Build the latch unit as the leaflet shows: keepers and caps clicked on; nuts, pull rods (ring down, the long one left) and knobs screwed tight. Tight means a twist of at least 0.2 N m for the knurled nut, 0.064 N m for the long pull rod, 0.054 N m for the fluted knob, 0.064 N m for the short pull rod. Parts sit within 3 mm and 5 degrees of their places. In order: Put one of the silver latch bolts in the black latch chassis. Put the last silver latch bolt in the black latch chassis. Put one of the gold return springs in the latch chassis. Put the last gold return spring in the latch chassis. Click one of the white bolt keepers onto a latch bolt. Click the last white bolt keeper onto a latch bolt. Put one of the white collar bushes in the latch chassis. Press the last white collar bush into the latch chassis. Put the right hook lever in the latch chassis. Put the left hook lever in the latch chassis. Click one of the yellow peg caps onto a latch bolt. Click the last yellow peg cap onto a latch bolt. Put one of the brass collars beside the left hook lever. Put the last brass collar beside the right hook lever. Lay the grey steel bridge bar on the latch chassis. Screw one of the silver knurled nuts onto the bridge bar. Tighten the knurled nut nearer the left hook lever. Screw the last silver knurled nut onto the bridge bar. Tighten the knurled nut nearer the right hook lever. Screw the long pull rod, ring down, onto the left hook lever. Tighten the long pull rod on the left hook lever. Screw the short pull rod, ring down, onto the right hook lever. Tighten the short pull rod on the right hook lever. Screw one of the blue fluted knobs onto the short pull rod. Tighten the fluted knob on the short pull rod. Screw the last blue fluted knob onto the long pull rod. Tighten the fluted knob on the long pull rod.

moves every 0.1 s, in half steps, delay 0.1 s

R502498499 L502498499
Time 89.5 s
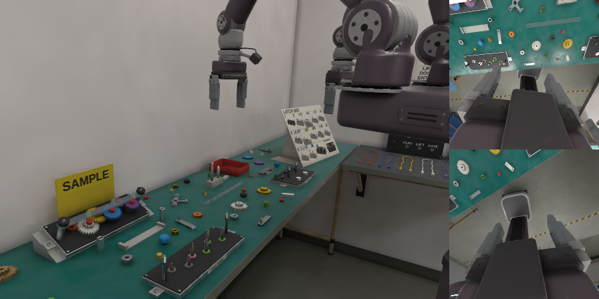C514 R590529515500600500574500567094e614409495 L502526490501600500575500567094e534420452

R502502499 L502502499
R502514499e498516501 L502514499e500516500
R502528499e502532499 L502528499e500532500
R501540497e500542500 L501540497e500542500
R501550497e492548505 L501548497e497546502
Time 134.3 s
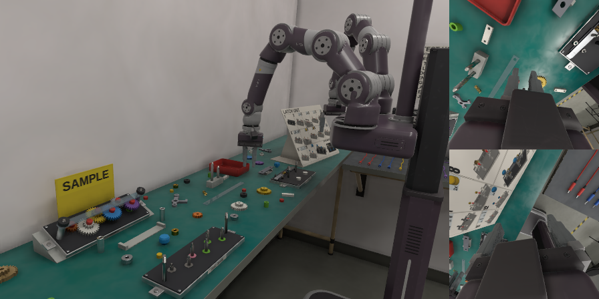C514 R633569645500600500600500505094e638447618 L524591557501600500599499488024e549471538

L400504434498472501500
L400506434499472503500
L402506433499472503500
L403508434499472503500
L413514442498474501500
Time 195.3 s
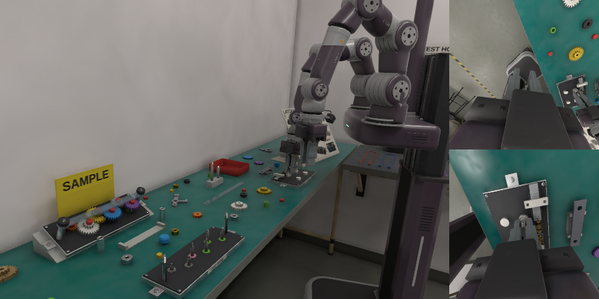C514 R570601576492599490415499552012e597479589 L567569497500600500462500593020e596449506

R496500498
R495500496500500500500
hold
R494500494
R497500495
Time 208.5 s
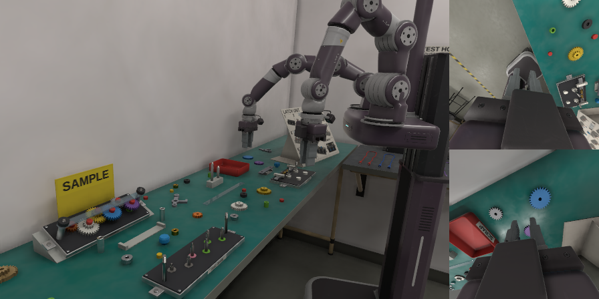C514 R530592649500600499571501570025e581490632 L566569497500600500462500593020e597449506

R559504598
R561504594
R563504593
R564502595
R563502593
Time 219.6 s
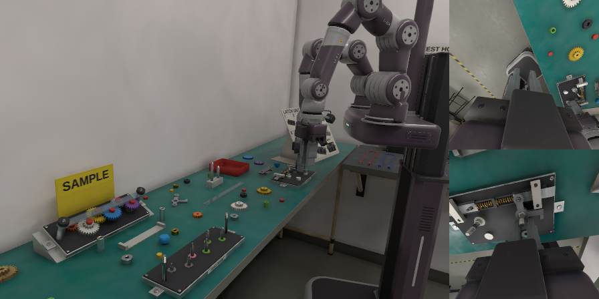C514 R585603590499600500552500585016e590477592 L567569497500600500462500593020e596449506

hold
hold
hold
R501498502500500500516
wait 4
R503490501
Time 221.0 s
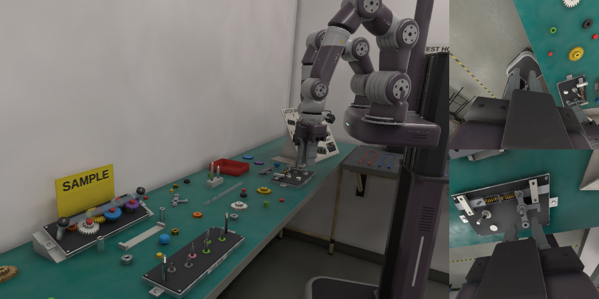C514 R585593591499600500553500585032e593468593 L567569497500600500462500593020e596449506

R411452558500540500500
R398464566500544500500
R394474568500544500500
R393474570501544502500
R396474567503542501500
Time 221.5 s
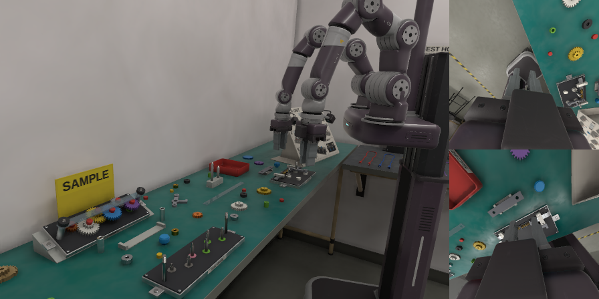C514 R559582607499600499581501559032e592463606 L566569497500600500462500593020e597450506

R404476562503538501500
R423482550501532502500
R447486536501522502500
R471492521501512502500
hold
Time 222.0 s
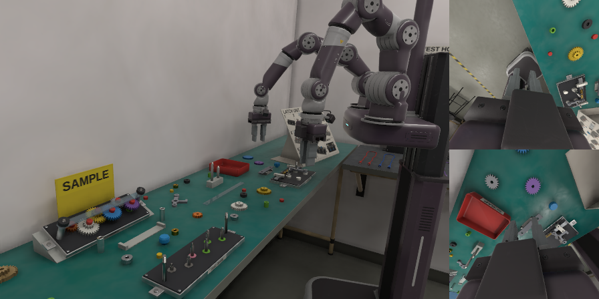C514 R539577620500600500594500534032e586468615 L566569497500600500462500593020e597450506

hold
hold
hold
hold
B501504499
B503510497
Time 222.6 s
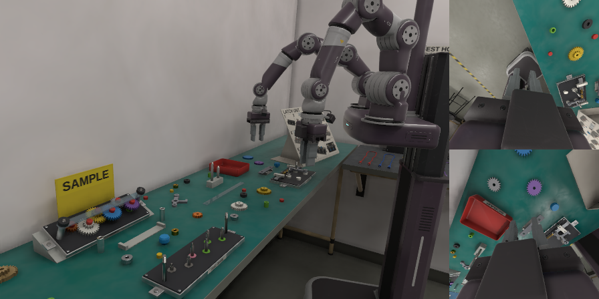C514 R538577620499600500594501533032e586469615 L567569497500600500462500593020e597450506

B504516496
B506522494
B508529492
B510535490
B511541489
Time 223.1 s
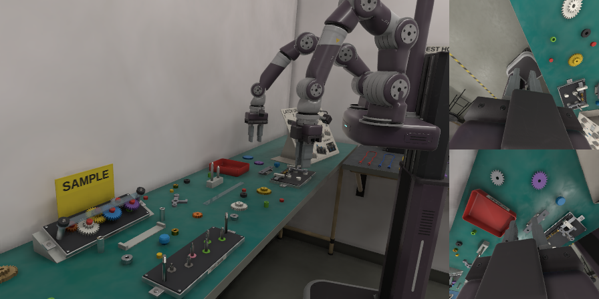C514 R535577614499600500595501531032e582469607 L561569491500600500464500593020e591450498

B512546488
B514550486
B515554485
B516559484
B517563483
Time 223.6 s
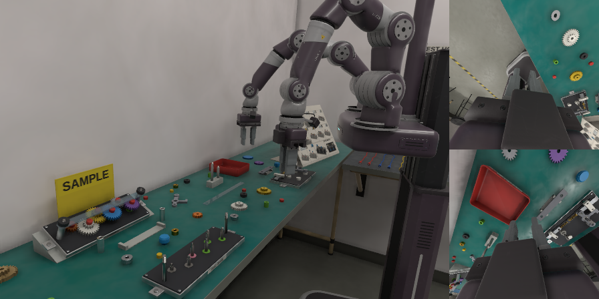C514 R526577599499600500596501527032e571469588 L546569474500600500468500595020e575450479

B518565482
B519566482
B520569481
B519569481
B520570481
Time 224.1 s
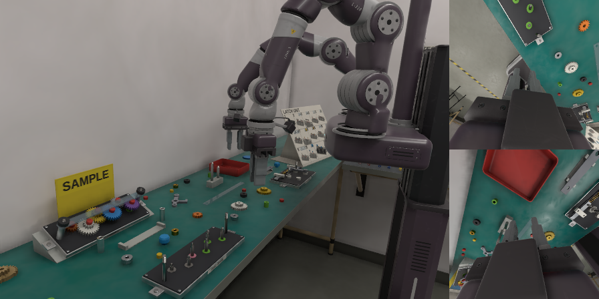C514 R509577573499600500598501520032e555469562 L520569448500600500475500597020e551450452

B520570481
B520570481
B519568482
B518566482
B517563482
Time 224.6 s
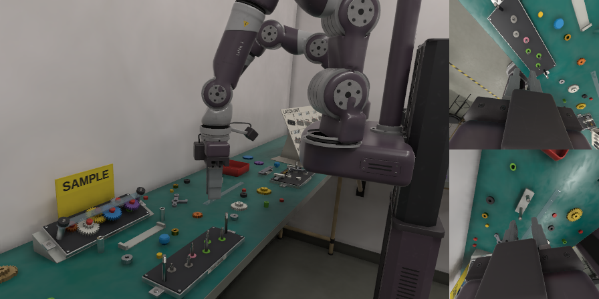C514 R490577550499600500599501513032e535469535 L492569424500600500482500598020e524450426

B517560484
B516557485
R501498502 B514552486
B513547487
B512542488
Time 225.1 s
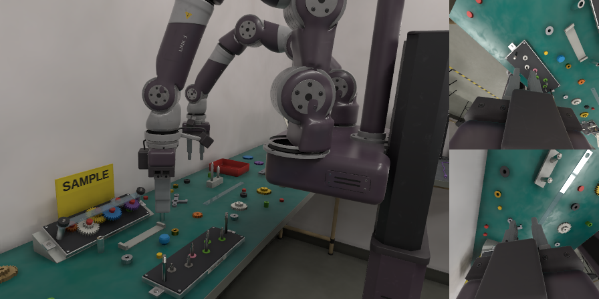C514 R473577531499600501600501507032e518469513 L468569405501600500488500599020e500450405

B510538489
B508531491
B507525493
B505519495
B503513497
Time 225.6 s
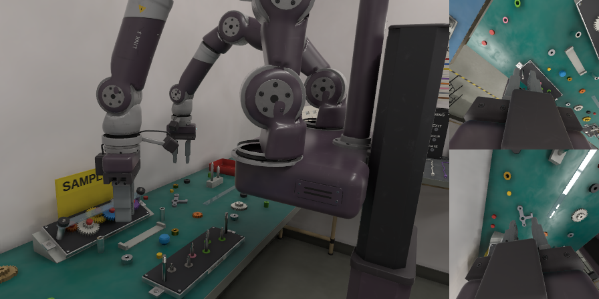C514 R463577521499600501600501503032e507469501 L454569395501600500492500600020e485450394

B502506499
hold
hold
hold
hold
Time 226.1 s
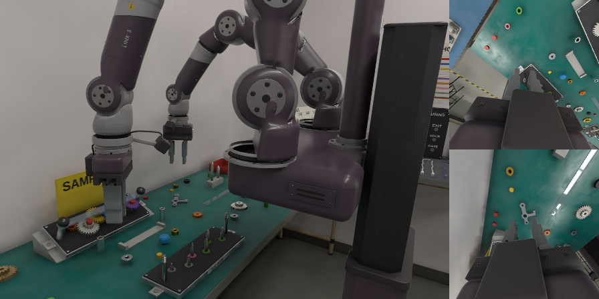C514 R461577519499600500600501503032e504469499 L450569393500600500492500600020e482450392

R500524496
R501554494
R500576493
R498580494
R500566496
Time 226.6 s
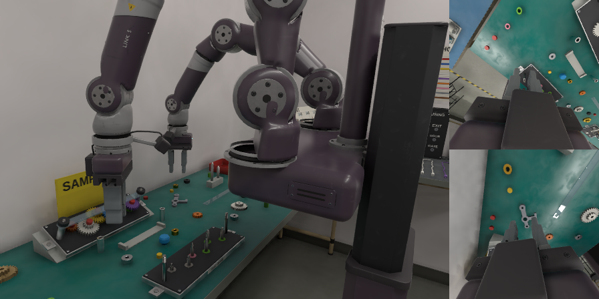C514 R460585518500600500600500503032e501476500 L450569393500600500492500600020e482450392

R502544496
R503522498
hold
hold
hold
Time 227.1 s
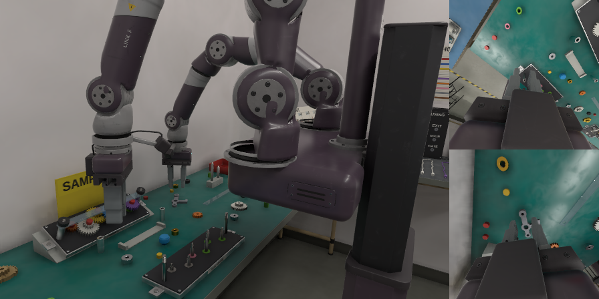C514 R460598517499600500600501503032e498485501 L450569393500600500492500600020e482450392

R501518490500496500500
R500536481500494500500
R499540484
R501534494
R503526501
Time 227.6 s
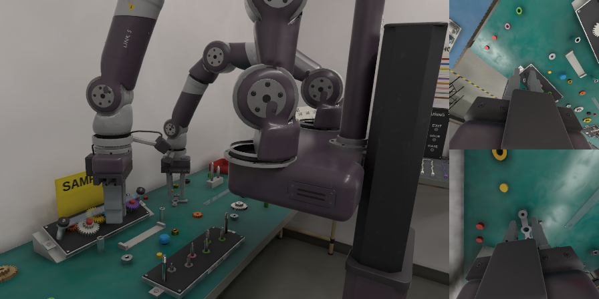C514 R460605514500600500600500505032e496490500 L450569393500600500492500600020e482450392

R503518501
R502510499
hold
hold
hold
hold
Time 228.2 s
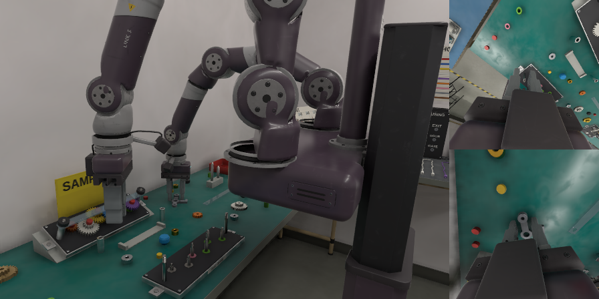C514 R460609514499600500600501505032e495494500 L450569393500600500492500600020e482450392

R503498501500500500494
hold
R503498501500500500494
hold
R502498499500500500494
hold
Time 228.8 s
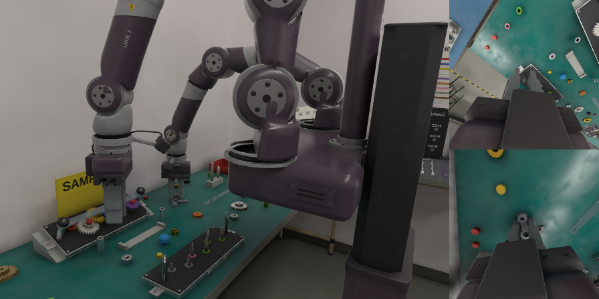C514 R460609514500600500600500505020e495493500 L450569393500600500492500600020e482450392

R502498499500500500494
hold
R503496501500500500494
R503484501
R501466502
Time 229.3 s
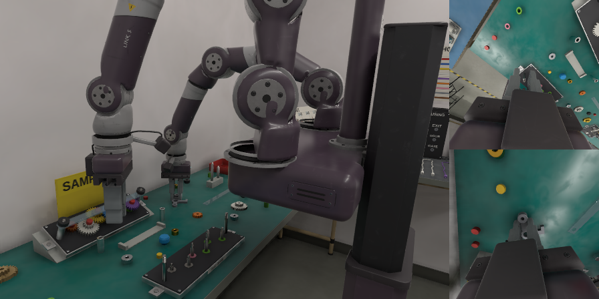C514 R460609514500600500600500505016e495493500 L450569393500600500492500600020e482450392

R500448500
R508436502500504500500
R544442519500524500500
R581456540499546498500
R602472551497556499500
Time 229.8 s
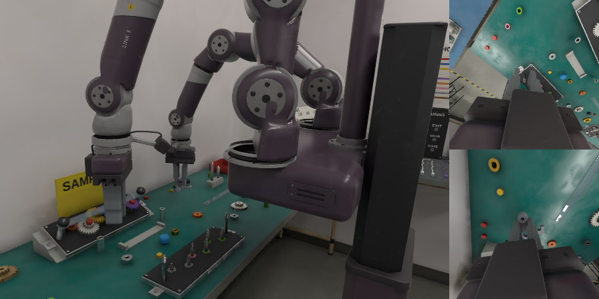C514 R466595517499600501600501493016e500481500 L450569393501600500492500600020e482450392

R609486554499556498500
R610492555501556497500
R611492554501558497500
R610492553502558499500
R610490555502558499500
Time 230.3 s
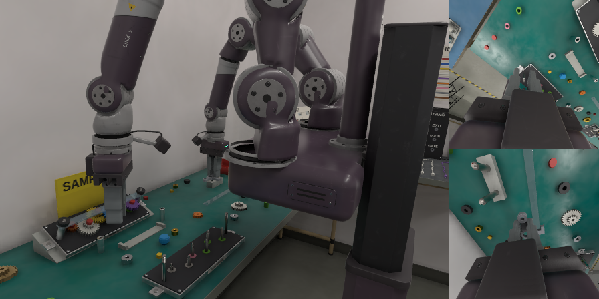C514 R494592532499600500582501443016e514471513 L450569393500600500492500600020e482450392

R609490554499558498500
R610492553499558498500
R610494553501558497500
R610492555501558497500
R609492554502558499500
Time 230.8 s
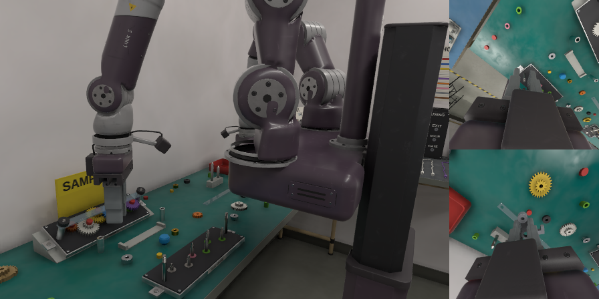C514 R524590547499600500541500409016e534468525 L450569393500600500492500600020e482450392

R610492555502558499500
R610492555501558497500
R610492555501558497500
R609492554501558497500
R609492554501556497500
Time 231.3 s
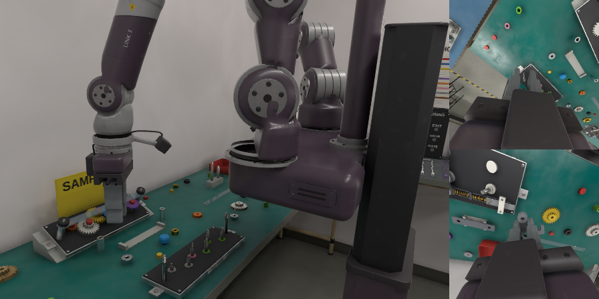C514 R553589561499600500488500401016e555467533 L450569393500600500492500600020e482450392

R600498547501552497500
R584504541502546499500
R555512526502532499500
R529518515502518499500
R510512505
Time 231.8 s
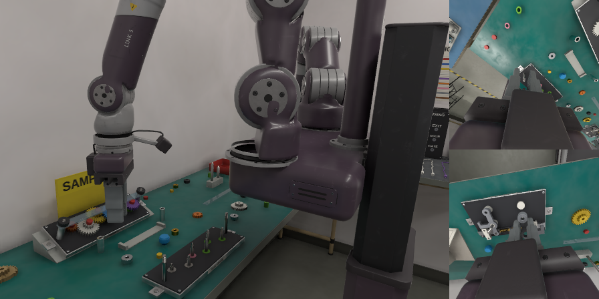C514 R574590572499600500451499413016e571472537 L450569393500600500492500600020e482450392

R503502501502502499500
hold
hold
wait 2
R500496496
hold
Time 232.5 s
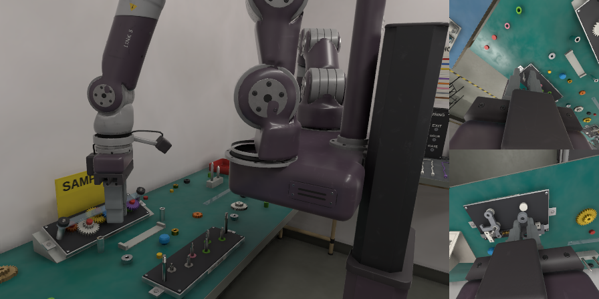C514 R575591572500600501449500414016e572473538 L450569393500600500492500600020e482450392

hold
hold
R501500497500500500490
R501504497
R499508498
R499508498
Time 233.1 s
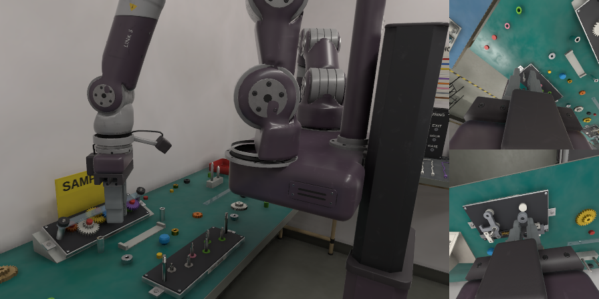C514 R575592572500600500449500414015e572474538 L450569393500600500492500600020e482450392

R501508497
R501508497
R501508497
R499508498
R499508498
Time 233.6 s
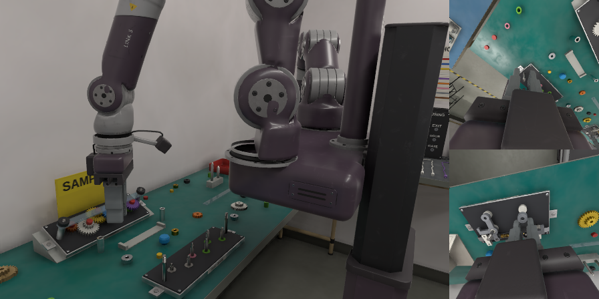C514 R574595572500600500449500414015e572476540 L450569393500600500492500600020e482450392

R501508497
R501508497
R501508497
R501510497
R501510497
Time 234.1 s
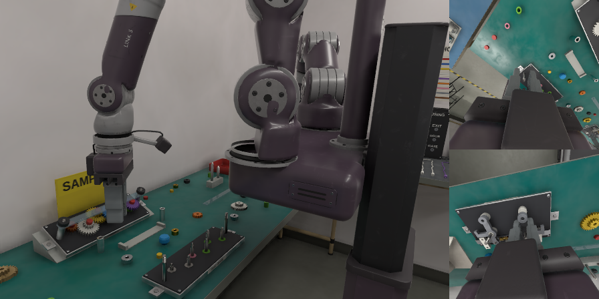C514 R574598572500600500449500414015e572479541 L450569393500600500492500600020e482450392

R500508500
R500506500
R501504497
R501504497
R501502497
